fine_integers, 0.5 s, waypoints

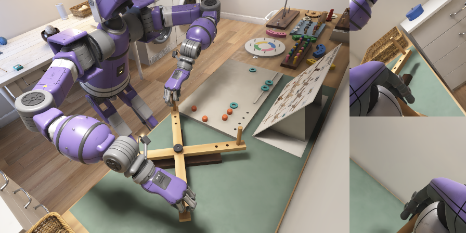R 680 -356 140, 20 5 -98, 96 17 21, 31, tips 15 24 124, 24 69 126, 6 70 126, -10 40 66. L 390 -23 137, 3 -15 -99, 0 99 -15, 32, tips 15 -22 124, 23 -69 126, 7 -69 126, -10 -40 66. Base. Camera 876 -542 736, -49 52 -70, 79 61 -10
67973,-35573,13995,19291,23008,2529,3053,1483,2394,12380,2402,6940,12577,601,6955,12570,-1004,4005,6605,39030,-2311,13695,-69,30993,-2348,3216,1518,-2201,12424,2337,-6923,12564,679,-6911,12557,-993,-4013,6575,0,0,0

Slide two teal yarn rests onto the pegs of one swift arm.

68073,-36306,22923,19301,23015,2523,3086,1497,2359,12387,2405,7021,12507,597,7001,12502,-1003,4005,6616,39674,-2335,22631,-62,31019,-2346,3055,1510,-2403,12422,2332,-6917,12565,677,-6959,12514,-991,-4024,6541,2,8,-1
